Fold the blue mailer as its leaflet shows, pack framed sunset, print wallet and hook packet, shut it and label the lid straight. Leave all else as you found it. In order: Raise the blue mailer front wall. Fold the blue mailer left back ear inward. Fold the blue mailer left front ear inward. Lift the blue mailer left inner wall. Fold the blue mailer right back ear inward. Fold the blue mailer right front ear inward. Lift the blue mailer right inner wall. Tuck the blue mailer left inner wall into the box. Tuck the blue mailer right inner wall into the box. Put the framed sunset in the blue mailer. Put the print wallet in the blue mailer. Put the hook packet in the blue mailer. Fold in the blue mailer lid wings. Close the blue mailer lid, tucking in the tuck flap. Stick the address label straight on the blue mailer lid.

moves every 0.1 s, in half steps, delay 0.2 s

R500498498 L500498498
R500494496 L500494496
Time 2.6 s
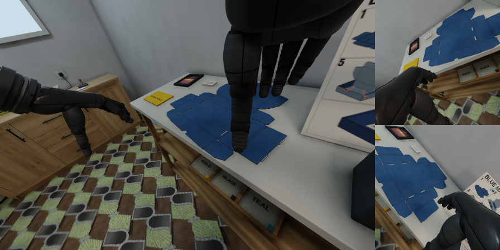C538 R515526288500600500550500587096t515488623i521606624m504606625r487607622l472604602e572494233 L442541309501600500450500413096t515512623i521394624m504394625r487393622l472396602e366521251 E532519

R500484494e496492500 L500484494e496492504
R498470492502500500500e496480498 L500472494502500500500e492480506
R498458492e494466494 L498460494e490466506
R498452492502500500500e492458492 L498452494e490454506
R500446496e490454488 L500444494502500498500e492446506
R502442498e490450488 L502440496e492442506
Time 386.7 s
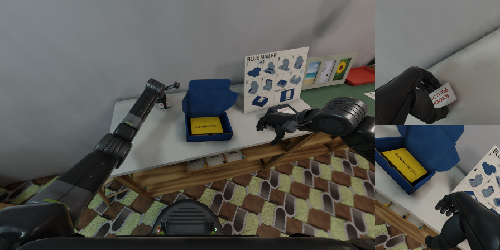C551 R578605324502600493474507596060t515509625i521584625m504584625r487585621l472587609e633571244 L464631400509599505530502405040t515482625i521427625m504427625r488427622l472431609e435597303 E500548

hold
L498496498
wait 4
L498496498
hold
hold
hold
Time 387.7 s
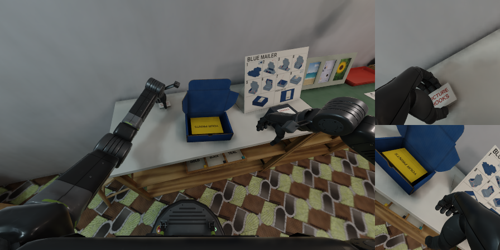C551 R578605324502600493474507596060t515509625i521584625m504584625r487585621l472587609e633571244 L464630400510599504530501405040t515482625i521428625m504427625r488428622l473431609e435597303 E500548

L497460484
L496428464500502500500t501486497m500502500r500502500
L495424432502504500500
L494450404502506500500e448538464
L491466388502506500500
L491470384502508500500
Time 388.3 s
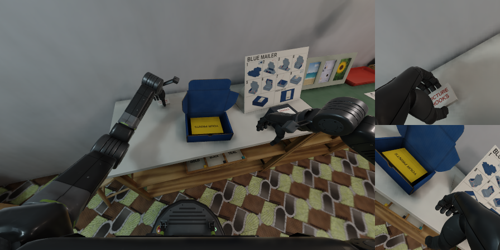C551 R578605324502600493474507596060t515509625i521584625m504584625r487585621l472587609e633571244 L464620394510599505529502404040t516482624i521427625m504427625r488427622l473431609e431598301 E500548

L493472384500508500500
L495472384500508500500
L493470384500506500500
L497472386500506500500
L513474391500508500500
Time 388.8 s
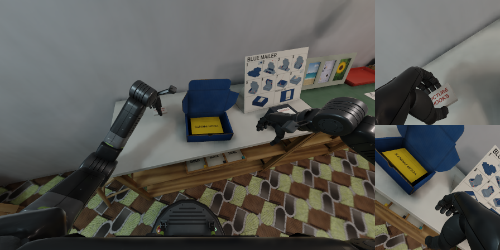C551 R578605324502600493474507596060t515509625i521584625m504584625r487585621l472587609e633571244 L464613367510599506524504403040t516482624i521427625m504427625r488427622l473431609e421609290 E500548

L538478404500510500500e505514488
L571488437500510500500
L597498474500508500500
L614502501500508500500e570486537
L617504511502508500500e552464550
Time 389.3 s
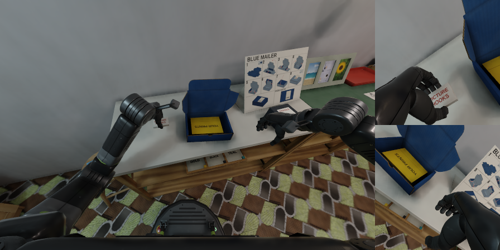C551 R578605324502600493474507596060t515509625i521584625m504584625r487585621l472587609e633571245 L471607344510599507517506402040t516482624i521427625m504427625r488427622l473431609e420613285 E500548

L615504513502508500500e539448560
L613506513502508500500e539440560
L615506513502508500500e547434560
L615506513502508498500e558442547
L615508513502506498500e575458531
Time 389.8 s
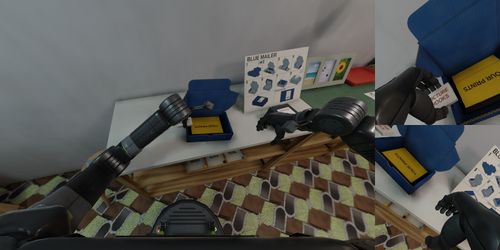C551 R578605324502600493474507596060t515509625i521584625m504584625r487585621l472587609e633571244 L498609347509599508511507401040t516482624i521427625m504427625r488427622l473431609e432605297 E500548

L607506511502506498500
L570502507
hold
L500498500
hold
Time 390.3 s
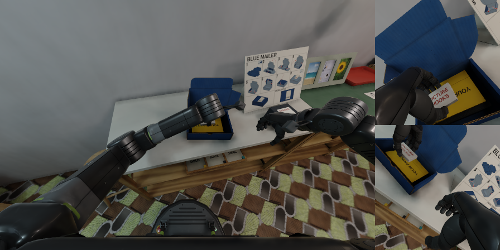C551 R578605324502600493474507596060t515509625i521584625m504584625r487585621l472587609e632571244 L523611351510599509506508401040t516482624i521427625m504427625r488427622l473431609e448595304 E500548

hold
L498498498500502500500
hold
L502504508500508500500
L507514518498512500500
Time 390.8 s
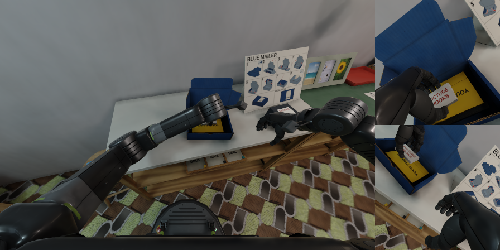C551 R578605324502600493474507596060t515509625i521584625m504584625r487585621l472587609e633571244 L524611351510599509506508401040t516482624i521427625m504427625r488427622l473431609e449595304 E500548

L505530522496512500500
L503540518494506500500
L498540510494502500500
L498530504496500498500
L498524500496500498500
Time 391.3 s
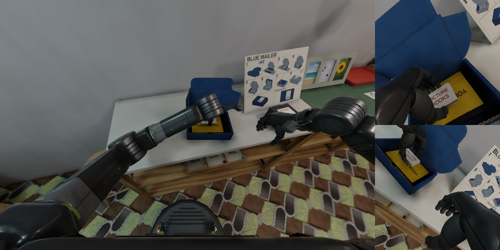C551 R578605324502600493474507596060t515509625i521584625m504584625r487585621l472587609e633571244 L525616354510599505499506400040t516482624i521427625m504427625r488427622l473431609e448596304 E500548

L498524500
L498522502498500500500
L498522502498500500500
L498514500498500500500
Lt500489498i499507499
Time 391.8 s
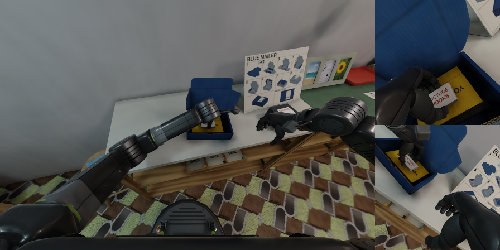C551 R578605324502600493474507596060t515509625i521584625m504584625r487585621l472587609e633571244 L525623355511599502499502400040t516482624i521427625m504427625r488427622l473431609e448598302 E500548

Lt500496500i500503500m500501500r500501500
Lt500501500i500499500m500499500r500499500
Lt500501500r500498500l500498500
Lt500501500i500498500m500498501r500498500l500497500
Lt500502500i500498500m500497501r500497500l500497500
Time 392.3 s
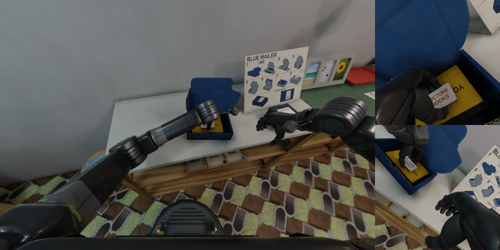C551 R578605324502600493474507596060t515509625i521584625m504584625r487585621l472587609e633571244 L525625356511599502499502400042t516484624i521426626m504426625r488427622l473431609e448599302 E500548

Lt500505500i500494500m500493501r500494500l500494500
Lt500506500i500493500m500490501r500492500l501490500
Lt500503500m500489500l500488500
Lm500490500
hold
Lt499499500
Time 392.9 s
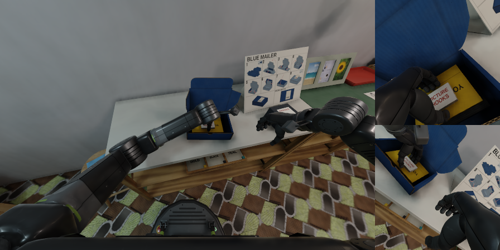C551 R578605324502600493474507596060t515509625i521584625m504584625r487585621l472587609e633571245 L525625355511599502499502400055t516489624i521419626m504419625r488418622l473419610e448599302 E500548

hold
Lm501499501
hold
Lm500500501
R496498502500492500500t500504500i500495500m500495500r500495500l500496500 L498486498504500500500m500501501
R490498508502478502500t500510500i500489500m500489500r500489500l500490500 L498452494516500499500m500501501e494486510
R485498515504464504500t500511500i500488500m500488500r500488500l500489500 L498416492524500499500m500502500e495474518
R483498517504458504500t500511500i500490500m500493500r500490500l500490500 L497394488522500501500m500502500e503464522
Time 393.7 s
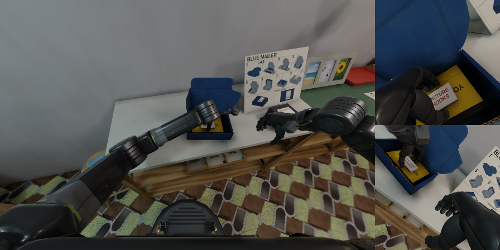C551 R578605324502600493471507595055t515511625i521582625m504582625r487582621l472584610e633571244 L525624355511599503499503400057t515488624i521418626m504415626r488417622l473415610e448599302 E500548

R485498515504458504500t500504500m500495500r500495500l500497500 L498390490516500503500e513456523
R485496515504458504500t500503500r500497500l500497500 L498388496516498505500e513438531
R485498515504458504500t500503499i500498500 L496388500518498505500t500495500i500505500m500505500r500505500l500504500e508422540
R483498517504458504500t501510498i500495499m500497499 L496388502518498505500t500489500i500511500m500510500r500511500l500509500e506410540
R485498517504458504500t500501500i501500500m500499500 L496388502518498505500t500488500i500512500m500512500r500512500l500510500e506402536
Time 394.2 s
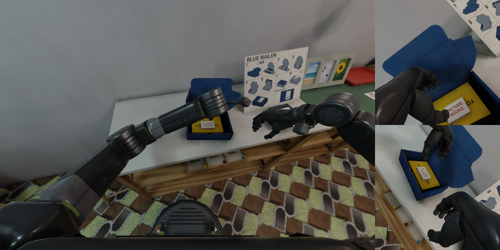C551 R574605328500600497440502580032t515522625i521569625m504570625r487570621l472573610e631575248 L525599355508598520499521402056t515488624i521418626m504417626r488417622l473415610e448590307 E500548

R485496517504458504500i500502500 L496386504518498507500t501493499i500503499m500503499r500506500e503390532
R485498515504458504500 L499396514516498507500t500501500i500502500m500502500l500499500e505402524
R485498515504458504500 L498410538514498505500t500501500i500501500m500501500r500501500l500503500e505412516
R485498515504458504500 L501432564510500504500t501488498i500509499m500505499e500428508
R485500515504458504500 L502458588t500499500i500502500m500502500l500500499e502442504
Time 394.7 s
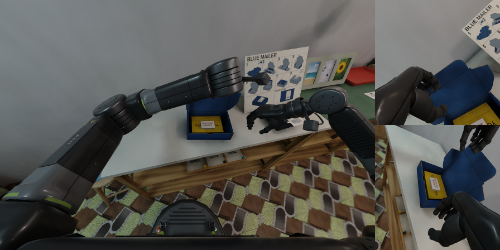C551 R570605332497600500416498554029t515525624i521569625m504569625r487570621l472572610e627582256 L524573357502594535499535406036t515478624i521428625m504427625r488429622l473424610e448566315 E500548

R481502517504458504500 L500480584t500496500i500503500m500502500l500501500e504460502
R477506521504462504500 L500494552t499504501i500497500l500501500e506478502
R463516532504470502500 Li500498500
R444534547
R438538549 Lt500501500
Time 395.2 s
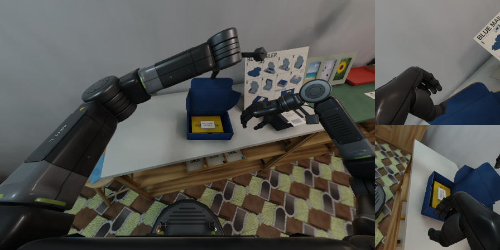C551 R566606336493600501403493523030t515524625i521570625m504569625r487570621l472572610e620587266 L524565374500593537499537407028t515474624i521432625m504431625r488430622l473428609e449553316 E500548

R459524530 L496498498
R484506511
hold
R500498496
hold
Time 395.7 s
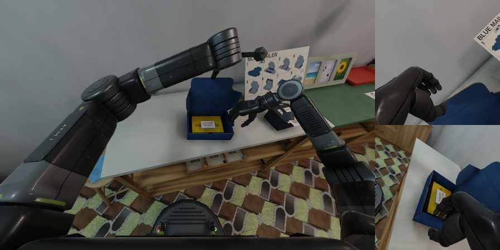C551 R557612343493600501402493519030t515524625i521570625m504569625r487570621l472572610e612592275 L524565373500593538499538407030t515476624i521431625m504431625r488430622l473428609e449553316 E500548

hold
R496496498
hold
R496496496
hold
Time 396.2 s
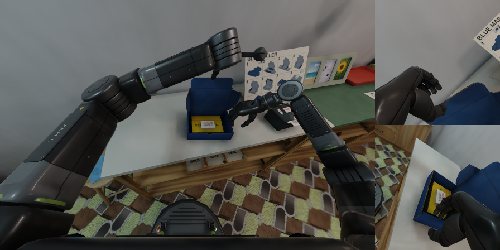C551 R557612343493600501402493519030t515524625i521570625m504569625r487570621l472572610e612592275 L524565373500593538499538407030t515476624i521431625m504431625r488430622l473428609e449553316 E500548

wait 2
R498508498 L498520498
R498520498500498500500 L498542498
R498530500 L498558498500498500500
R498528500 L498556498
R498518498 L498556498
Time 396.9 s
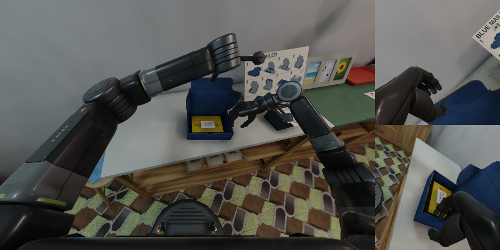C551 R557614343493600502402493519030t515524625i521570625m504569625r487570621l472572610e612592275 L524569373500593538499538407030t515476624i521431625m504431625r488430622l473428609e448556316 E500548

Rm500501501 L498552496
Rm500502502 L498536498
hold
Rm500503502
Lt500497500i500502500m500503500r500504500l500503500
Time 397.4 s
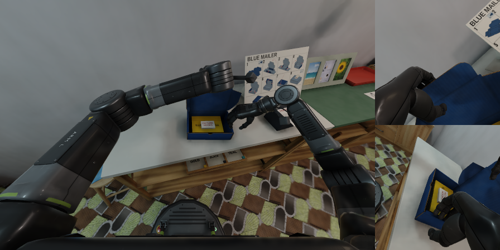C551 R557617344492600502402492518029t515524625i521570625m504568624r487570621l472572610e612594274 L525582373500593538499538407030t515476624i521431625m504431625r488430622l473428609e448563316 E500548

Rm500503503 Lt500495500i500504500m500505500r500506500l500505500
Rm500503503 Li500505500m500505500r500506500l500505500
Lt500496500i500505500m500505500r500506500l500505500
Rm500504503 Lt500496500i500505500m500505500r500506500l500505500
Lt500496500i500505500m500505500r500506500l500505500
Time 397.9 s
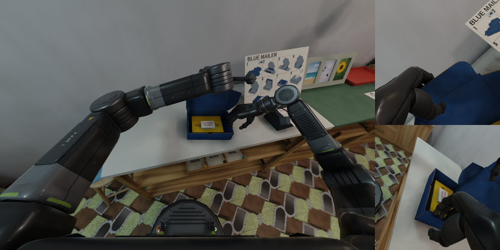C551 R557616344492600502402492518029t515524625i521570625m504568624r487570621l472572610e612594274 L524582374500593538499538407022t515472624i521435625m504436625r488435622l473433609e448564316 E500548

Lt500496500i500505500m500505500r500506500l500505500
Rm500505503 Lt500496500i500505500m500505500r500506500l500506500
Lt500496500i500505500m500505500r500506499l500506500
Rm499505503 Lt500495500i500505500m500505500l500506500
Lt500501500i500505500m500505500l500499500
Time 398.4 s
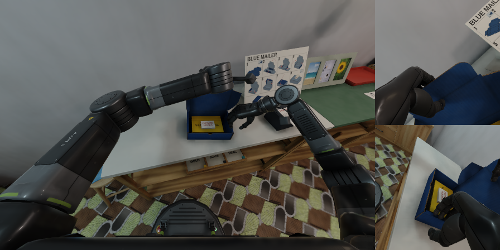C551 R557616344492600502402492518030t515524625i521570625m504568625r487570621l472572610e612594274 L524582374500593538499538407008t515466624i521442625m504443625r488445622l472441609e448564316 E500548

Rm499506504 Lt500495498i500502499m500501499r500502500l501502499
R500510498 Lt501487495i499505497m500501498
Lt502479492i499507496m500503497r501503499l500501500
L498498498504500500500t502479492i499508497r501504498l500501500
L498498492516500499500l501502499e490500500
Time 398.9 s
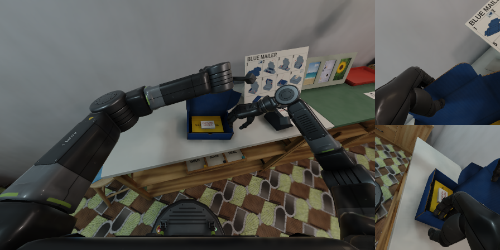C551 R557616344492600503402492518030t515524625i521570625m504568625r487570621l472572610e612594274 L524582373500593538499538407001t515464624i521448624m504448625r487448622l472444609e448564316 E500548

Rm500507503 L495500484530500497500i500508497l501503499e486504501
L495502478538498496500m500504498e486514499
L497502482540498496500l500502500e490520496
L498504494540498498500e496518496
L498504508540498498500
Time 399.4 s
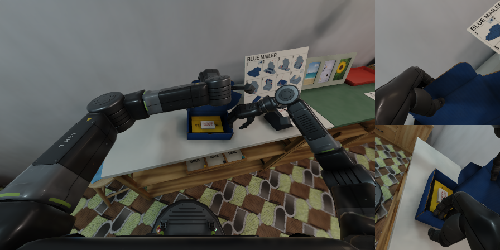C551 R557616344492600503402492518030t515524625i521570625m504569625r487570621l472572610e612594274 L524583372501586552499552414000t515463624i521449624m504448624r488448622l473444609e445565316 E500548

L499506516540498498500
L499508520542498498500i499507497l501504499
L499510520542498496500
L499512524542498496500e510518496
L499514526542498498500e514516495
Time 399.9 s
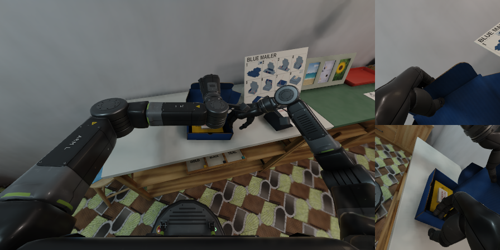C551 R557617344492600503402492518030t515524625i521570625m504569626r487570621l472572610e612594275 L524583374501564577499577436000t515463624i521449624m504448624r488448622l472443610e444569315 E500548

Rm499506502 L499518530542498498500i499510495m501506497r501506497e520520493
L499520530542498498500
L497520530542498496500e527538485
L497520522540496496500t502485495i498513495m500508496r501508496l502505498e529550481
L497518512536496496500e525554477
